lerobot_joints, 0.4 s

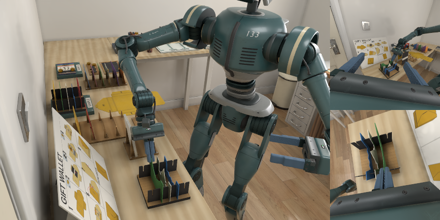R joints 74 35 -98 93 -107 43 4, 519 -58 89, 28 44 -85, 85 -53 0, 1. L joints 15 41 16 90 -60 85 -75, 469 318 315, 35 -93 -7, -92 -33 -19, 110. Torso joints 456. Base. Camera 1110 450 773, -67 -52 -53, -63 77 5
{"right_j1.pos": 74.0, "right_j2.pos": 34.9, "right_j3.pos": -97.8, "right_j4.pos": 92.6, "right_j5.pos": -106.6, "right_j6.pos": 42.7, "right_j7.pos": 4.1, "right_grip.pos": 1, "left_j1.pos": 15.1, "left_j2.pos": 41.1, "left_j3.pos": 16.3, "left_j4.pos": 90.4, "left_j5.pos": -60.4, "left_j6.pos": 85.1, "left_j7.pos": -74.6, "left_grip.pos": 100, "t1.pos": 455.6, "forward.pos": 0.0, "left.pos": 0.0, "turn_left.pos": 0.0}

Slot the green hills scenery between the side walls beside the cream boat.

{"right_j1.pos": 74.2, "right_j2.pos": 34.6, "right_j3.pos": -98.0, "right_j4.pos": 92.5, "right_j5.pos": -106.7, "right_j6.pos": 43.2, "right_j7.pos": 4.4, "right_grip.pos": 12, "left_j1.pos": 15.1, "left_j2.pos": 41.1, "left_j3.pos": 16.3, "left_j4.pos": 90.4, "left_j5.pos": -60.4, "left_j6.pos": 85.1, "left_j7.pos": -74.6, "left_grip.pos": 100, "t1.pos": 455.6, "forward.pos": -0.1, "left.pos": 0.2, "turn_left.pos": 0.0}
